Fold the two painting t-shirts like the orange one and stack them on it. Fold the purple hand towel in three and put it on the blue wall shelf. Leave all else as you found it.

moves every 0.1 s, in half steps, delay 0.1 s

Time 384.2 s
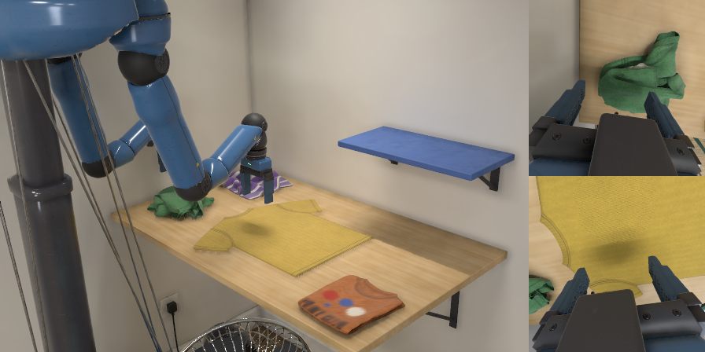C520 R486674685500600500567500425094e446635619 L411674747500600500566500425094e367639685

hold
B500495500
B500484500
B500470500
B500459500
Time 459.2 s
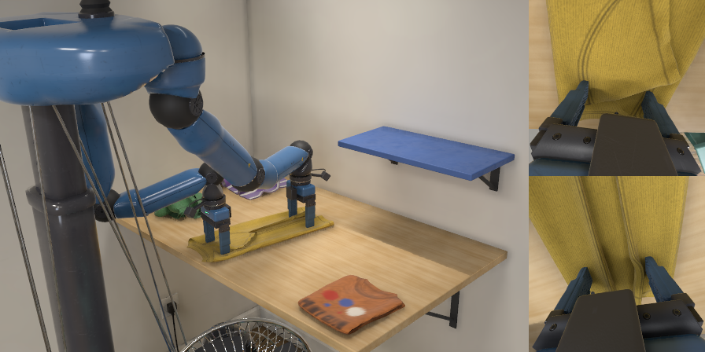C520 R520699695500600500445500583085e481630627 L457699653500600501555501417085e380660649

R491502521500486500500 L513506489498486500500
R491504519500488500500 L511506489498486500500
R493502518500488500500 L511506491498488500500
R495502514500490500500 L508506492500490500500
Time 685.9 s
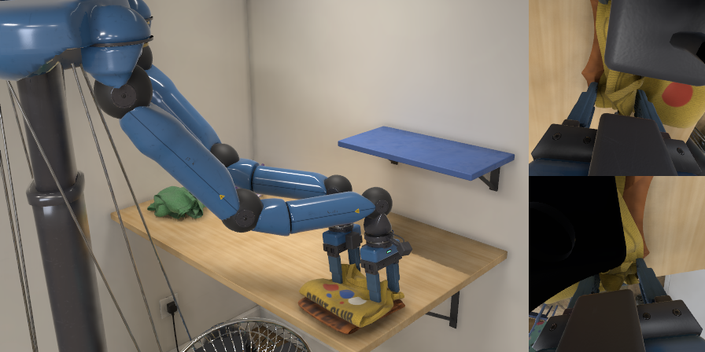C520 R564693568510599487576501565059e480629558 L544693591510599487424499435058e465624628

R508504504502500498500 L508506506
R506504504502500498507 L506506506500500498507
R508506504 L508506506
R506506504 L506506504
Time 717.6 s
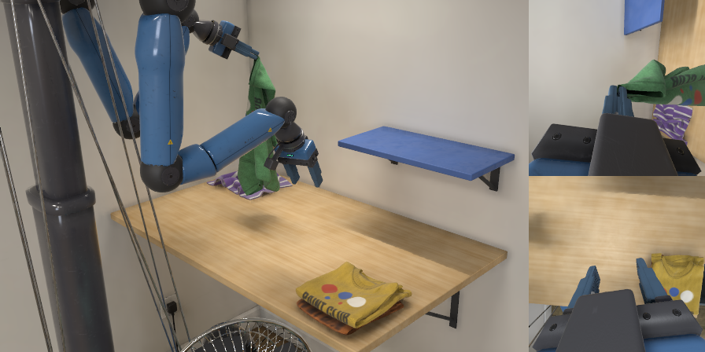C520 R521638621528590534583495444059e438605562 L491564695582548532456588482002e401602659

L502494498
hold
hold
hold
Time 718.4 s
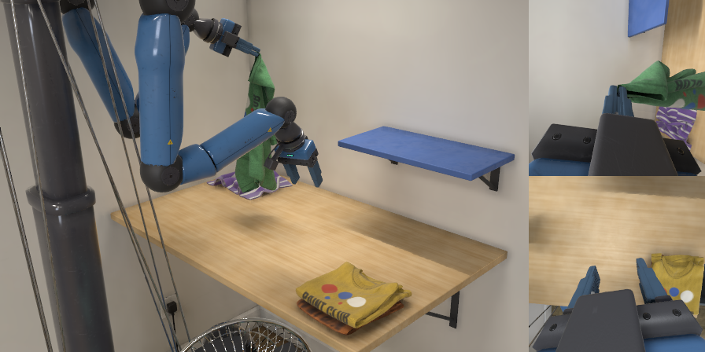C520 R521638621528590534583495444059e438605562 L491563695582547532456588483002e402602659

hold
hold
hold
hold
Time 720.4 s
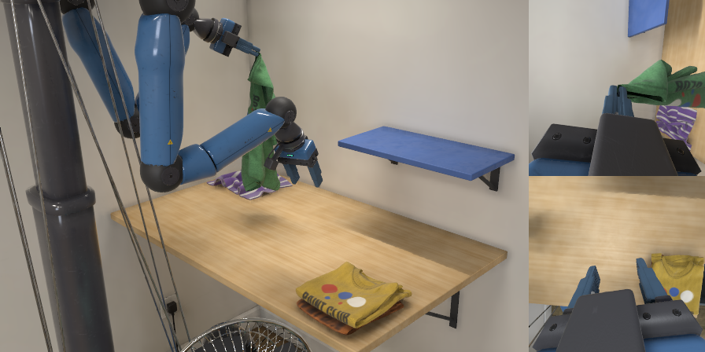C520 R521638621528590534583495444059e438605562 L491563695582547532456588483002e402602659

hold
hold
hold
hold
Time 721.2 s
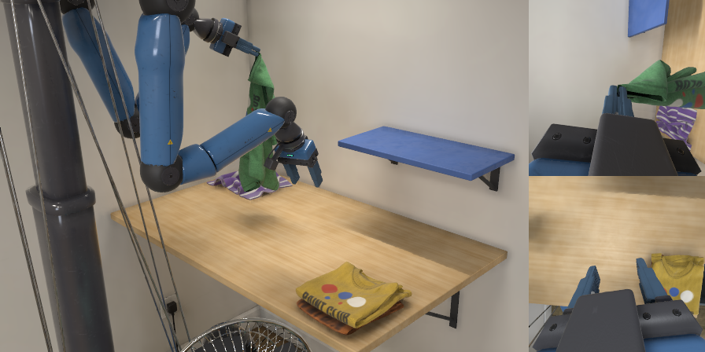C520 R521638621528590534583495444059e438605562 L491563695582547532456588483002e402602659

hold
hold
hold
hold
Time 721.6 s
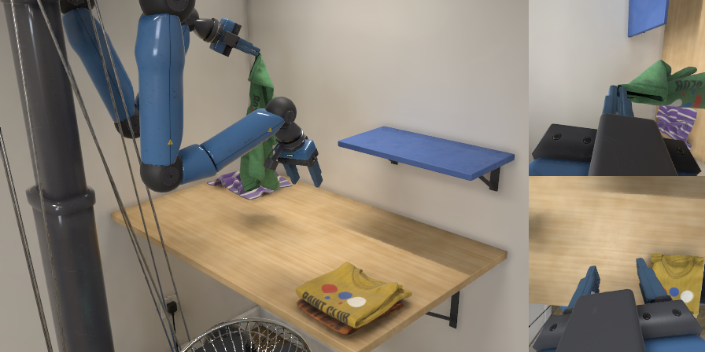C520 R521638621528590534583495444059e438605562 L491563695582547532456588483002e402602659

hold
hold
hold
hold
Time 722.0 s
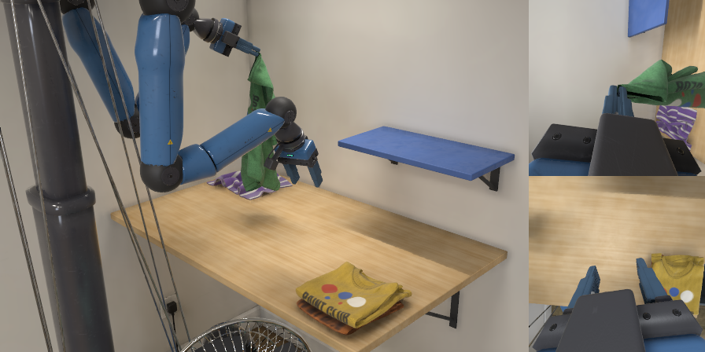C520 R521638621528590534583495444059e438605562 L491563695582547532456588483002e402602659

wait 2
R488508507502500498500
R473518516506498496500
R460526524508496496500
R454530529510496497500
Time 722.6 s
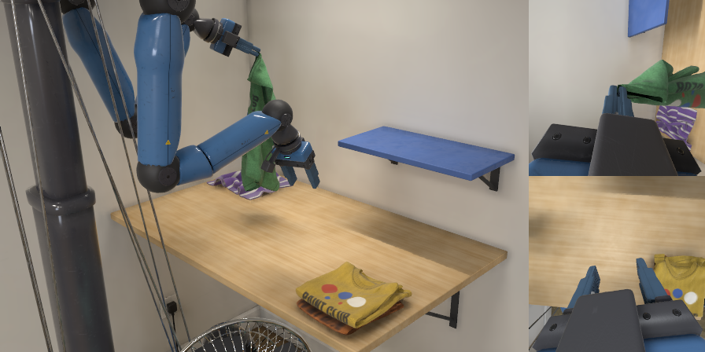C520 R519640623529589536583495445059e435605560 L491563695582547532456588483002e402602659

R450534535512496495500
R446538539514494493497
R441540545514494493500
R437540548516494493500
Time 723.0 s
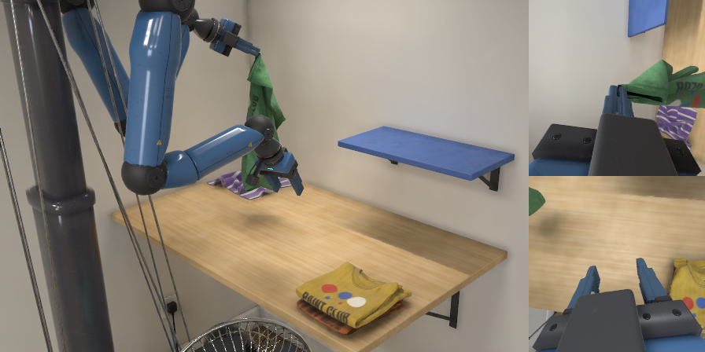C520 R506649632532583545585496448059e429602549 L491563695582547532456588483002e402602659

R435538552516494493500
R435538554516494493500
R434536556516494493500
R434536558516494493497
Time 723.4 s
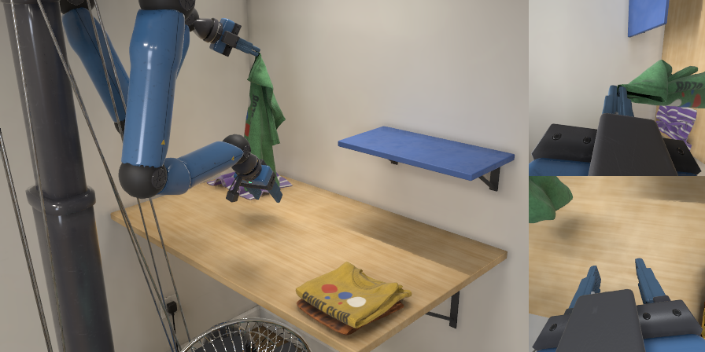C520 R492657643534576556587497451056e434601541 L491563695582547532456588483002e402602659

R436534560516494495500
R438532560516496495500
R442528559514496495500
R445524555514496495500
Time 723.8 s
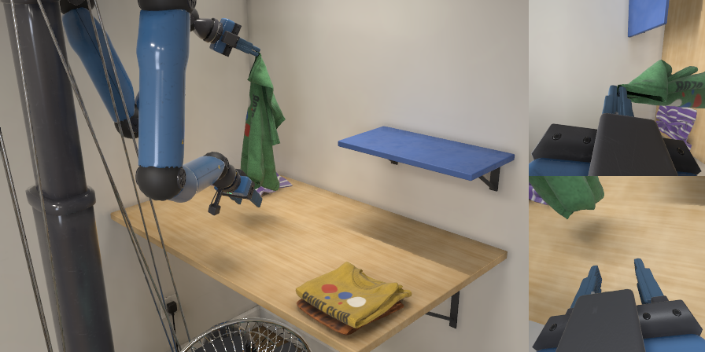C520 R478665656536567565588498453053e444602543 L491563695582547532456588483002e402602659

R449522551512498497500
R453518545510498497497
R464514538508496496500
R472512530506498498500
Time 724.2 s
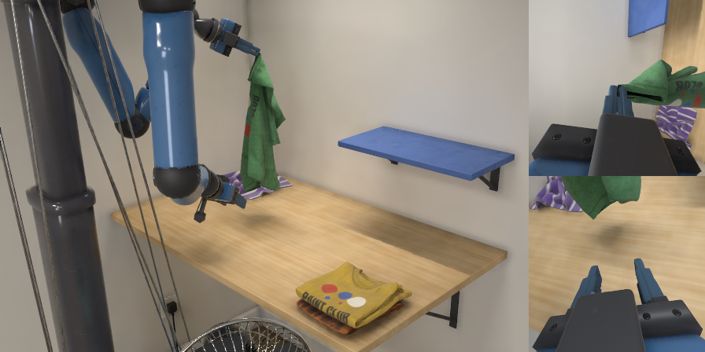C520 R469669665537560571589499454053e448604549 L491563695582547532456588483002e402602659

R483506517504500500500
hold
hold
hold
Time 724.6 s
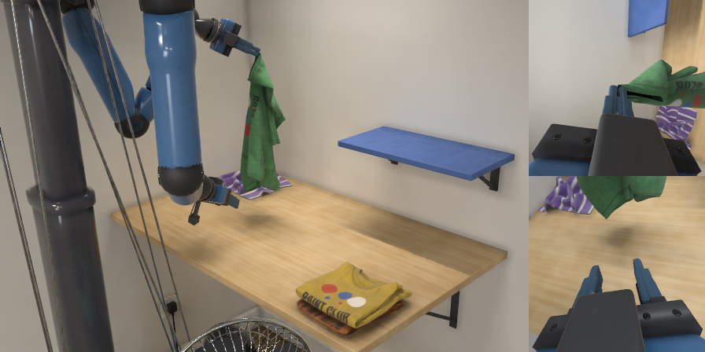C520 R465670670537558573589500455050e449605554 L491563695582547532456588483002e402602659

R500500500
hold
hold
R509494487498500500500 L500500498
R520488473496502502500 L500500496
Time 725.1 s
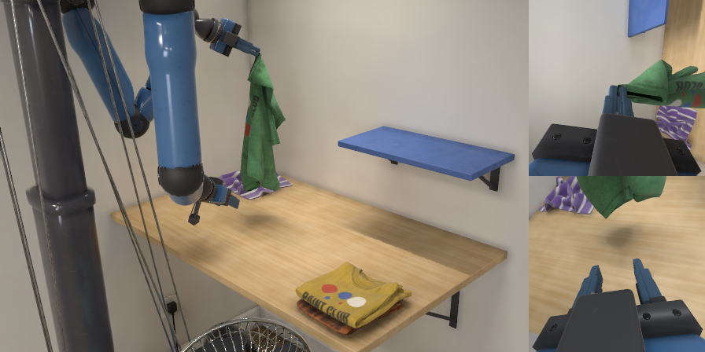C520 R465670669537558573589500455050e449605552 L491563695582547532456588483002e402602659

R526486464494502502500 L500500494498500500500
R526484460492502504500 L502500494
R531484458492504504500 L502500492498500500500
R533484458492504502500 L502500492498500500500
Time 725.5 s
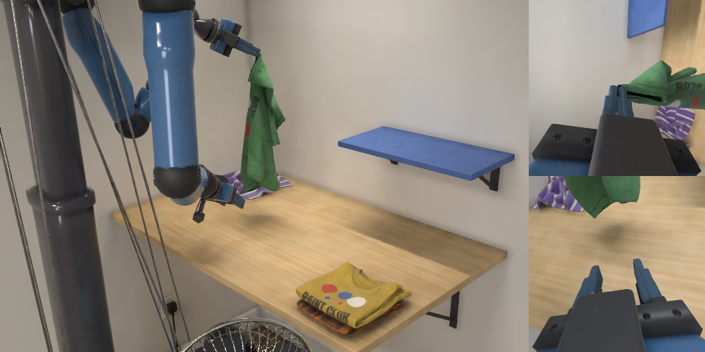C520 R471667661536562569589500454050e447603545 L492563694582548532456588482002e402602659

R535484456492504502500 L502502492496500500500
R535482452492504504500 L505504490
R537482450490504503500 L505504486498500500500
R541484450490504503500 L505504484496500502500
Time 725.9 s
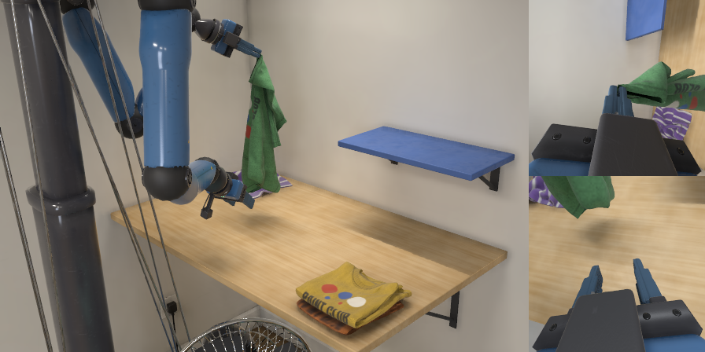C520 R478664653537567565588499452050e443601539 L492564692582548531456587480002e402602658

R543486449490506503500 L507504482
R543488449488506503500 L509506483496500500500
R545490447486506505500 L509510479492500502500
R547490445485506509500 L510512475488498505500
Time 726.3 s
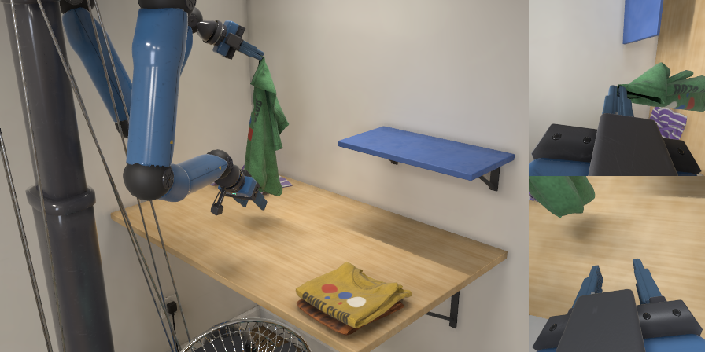C520 R488661640537574556586497448050e432599537 L494565687581550529455586476002e403602657

R552492443485508509500 L516518467484496507500
R556494441485508509497 L521524459481496509500
R560494441483508511500 L523532453479496509500
R560494443481508511500 L525536451479494509500
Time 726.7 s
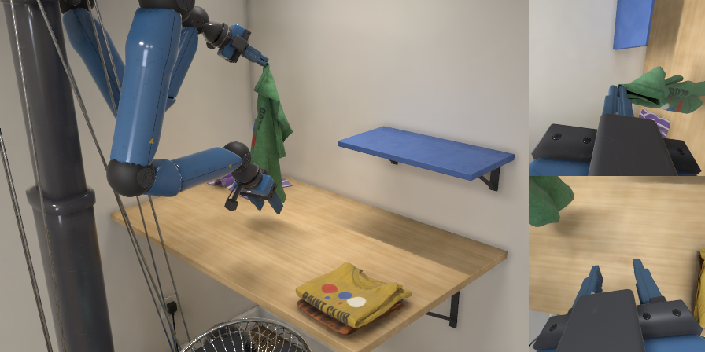C520 R500659627533582546583498444049e424600546 L498570680578558524452580465002e407601655

R555496447481510511500 L523540455479496509500
R551496455481510513500 L519542459479496509500
R542496464481510513500 L508546468479494511500
R532498474483508511496 L499548478479490513500
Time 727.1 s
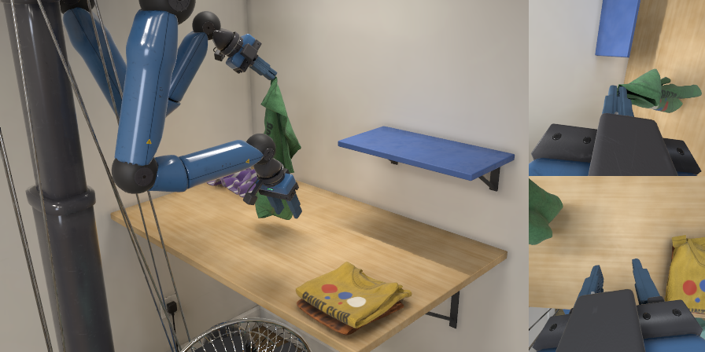C520 R511658617528590533579498439047e428603556 L503579670573566518448570451002e408600653

R523500483487508509500 L493554488479484515500
R517500489490508507500 L488560493479478515500
R514498493492506506500 L486568495479476517500
R514498495494506506500 L486574497479476517500
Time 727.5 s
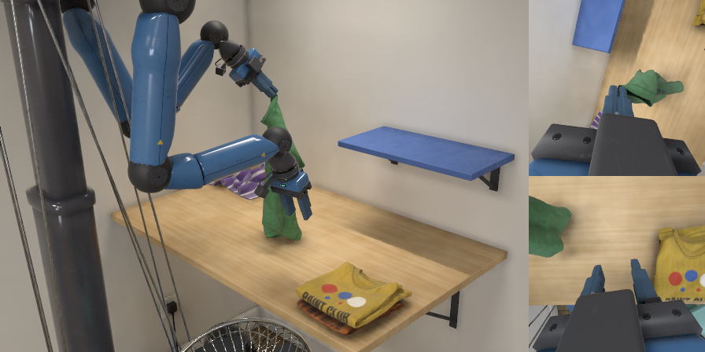C520 R516658613523595523576497435043e434604560 L501592668563576515449555433002e405601652

R512500495494506508500 L486576497479476517500
R510500497494506508497 L486576497479476519500
R508500500494506506500 L484574499481474517500
R506500502494504506500 L482572503483472515500
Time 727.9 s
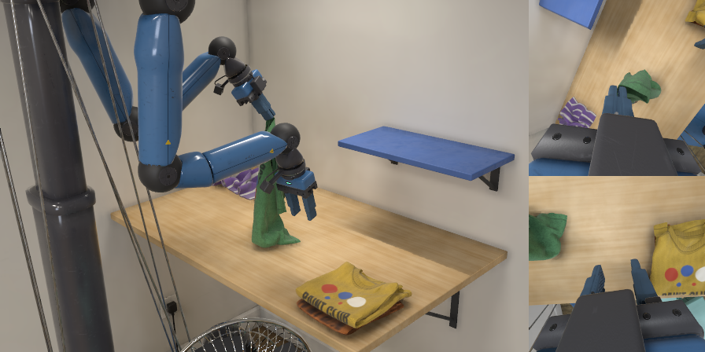C520 R519658612519597518573498432043e439605563 L498609667549586513457536417002e402602652

R504502504496502504500 L477570509487472515500
R502502504498502504500 L473568516489472513500
R502500504498502504500 L464568524489472513500
R502502504498502502500 L460568530489472513500
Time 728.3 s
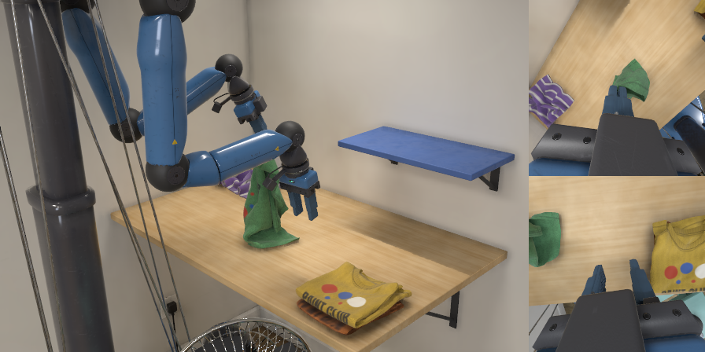C520 R520658613516598514572498430040e442606564 L493625670537592513473524407002e398603652

R502502506498502502500 L458566534491472511500
R502502506498502504500 L456566535491472513500
R502502506498502504500 L456564535491472513500
R500502506498502504500 L456564535491472511500
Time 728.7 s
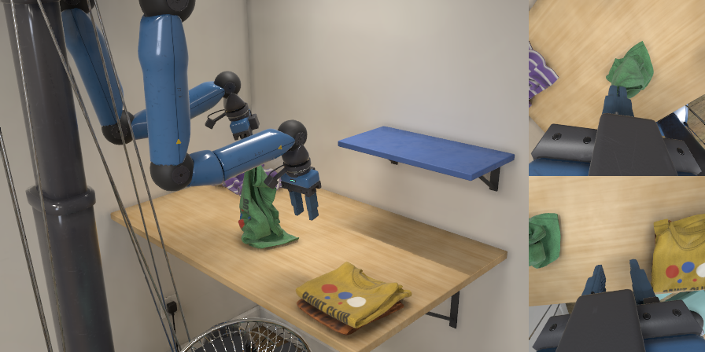C520 R520659614514598512571499429040e444606566 L484640677525596512492515401002e393604653

R500502506 L458562534493474510500
R500502506498502502500 L460560532496476508500
R500502506498504502500 L458558532496476508500
R500500506 L458556532498476506500
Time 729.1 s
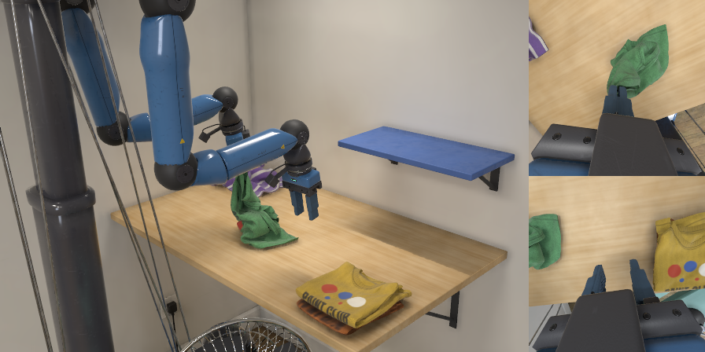C520 R520659616512599511570499428040e446606567 L474654684515598511511510401002e389605653

R500502506500502502500 L458556534498476504500
R500502508500502502500 L458556534498476504500
R498502508500504502500 L458552532498478506500
R498502508 L460548532498480506500
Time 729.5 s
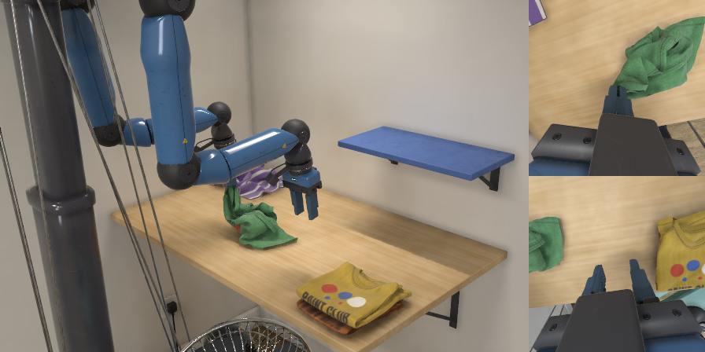C520 R520660617511599510568500427040e447606567 L465666692510599511528508404002e386605653

R498502508498502502500 L462546532498480504500
R500500508 L462544530498480504500
R499502510 L464540530498482502500
R497502510500502502500 L466538528498484500500
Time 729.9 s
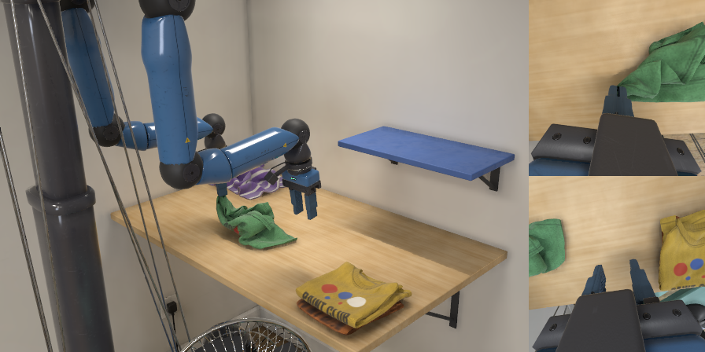C520 R520660619511599509567500426040e448606568 L457677699505599510542507410002e385605654

R498502508 L466536526498486500500
R498504508 L468532526498490500500
R497504510498500502500 L470528524498492498500
R497504510 L472526524498492498500
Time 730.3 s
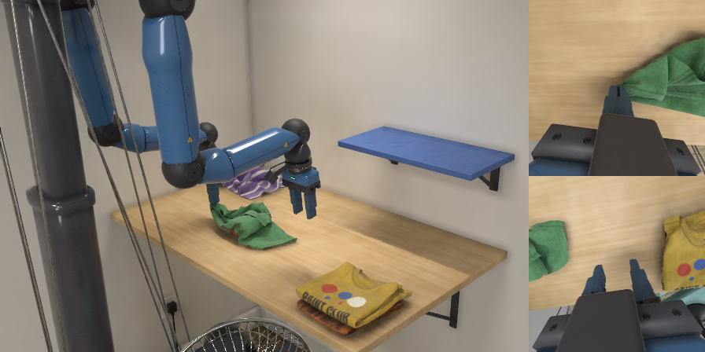C520 R519661621510599508566500425040e449606569 L449684705504600508550505414002e384605654

R497504510 L475526523498490498500
R497504510 L477524521498492498500
R497504510500500502500 L479520519498494498500
R498504508 L481518519498492498500
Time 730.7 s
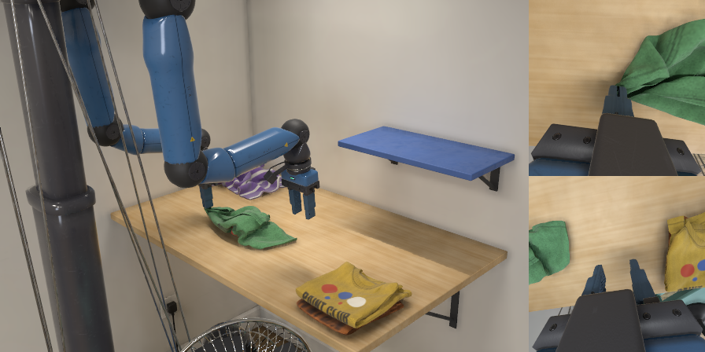C520 R518662623509599508566500425040e451606570 L444690709506600506556502417002e384605655

R498502506 L481516517
R498502506498500500500 L483514515500496498500
L490508507500496500500
hold
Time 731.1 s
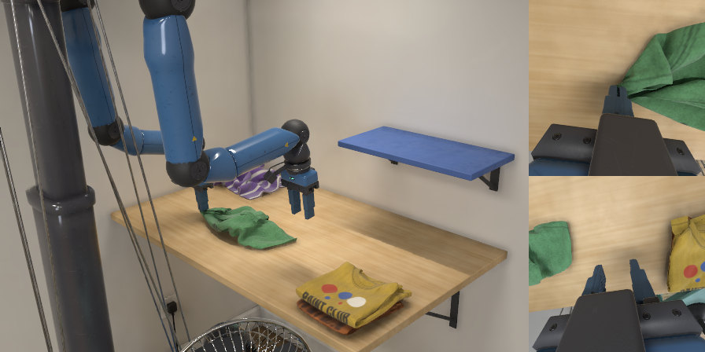C520 R518663625508599507566500425040e451606571 L440694713507600506559501419002e384605656

hold
hold
hold
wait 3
R496500504500494500500 L502506498
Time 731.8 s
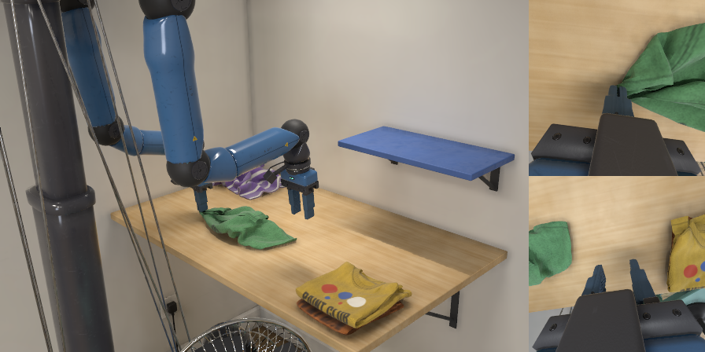C520 R518663625508599507566500425040e451606571 L440694713506600506560501420002e384605656

R494500508500488500500 L504512496500500500510
R491500509500482498500 L504508496500500500507
R489500511498480498500 L502502500500500498516
R487500511498480498500 L498500504
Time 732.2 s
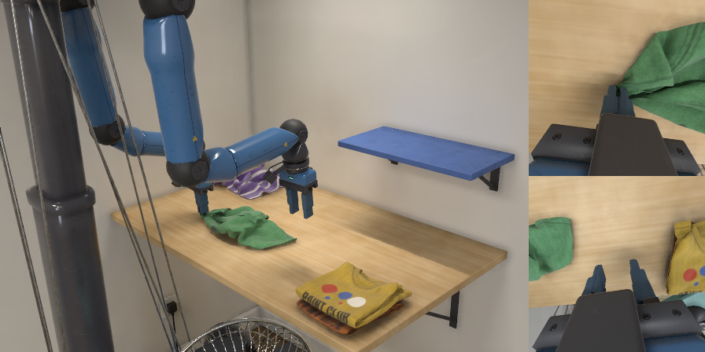C520 R517663627508599507574499432040e451606570 L441695712506600506559501420012e385605657

R487500513498478498500 L494500504500500500512
R485500515498474498500 L494500506
R485500517500472500497 L494498508
R485502519500470500500 L496490506500498500500
